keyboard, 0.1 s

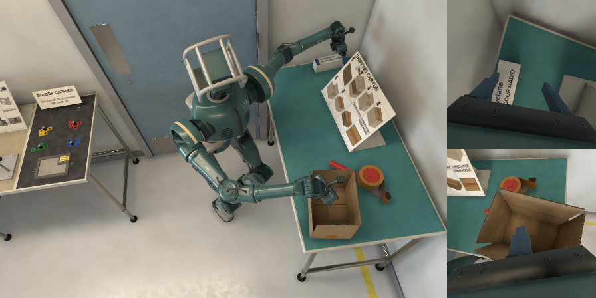R 304 1235 532, 54 80 26, 43 0 -90, 0. L 523 1364 1422, 28 96 6, 20 0 -98, 90. Base. Camera 1468, -10 85 52, 99 11 0

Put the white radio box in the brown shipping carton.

L> a7 f12 w5
